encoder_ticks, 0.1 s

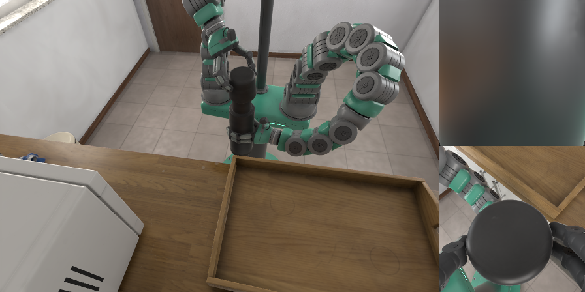R joints -12 -5 0 25 30 23 44, 420 20 232, 31 55 -78, 81 -57 -8, 80, tips 0 -51 146, 12 46 147, -12 46 147. L joints 13 10 17 34 46 24 -64, 411 -10 14, -10 -100 0, -100 10 0, 53, tips 0 38 144, 12 -32 145, -12 -32 145. Camera 997 186 663, -57 -26 -78, -33 94 -7
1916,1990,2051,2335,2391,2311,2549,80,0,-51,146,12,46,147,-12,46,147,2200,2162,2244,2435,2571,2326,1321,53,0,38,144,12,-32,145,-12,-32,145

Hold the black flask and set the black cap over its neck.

1903,1979,2052,2349,2387,2289,2526,65,0,-34,145,12,33,146,-12,33,146,2200,2159,2241,2435,2573,2326,1326,38,0,7,136,12,-9,139,-12,-9,139
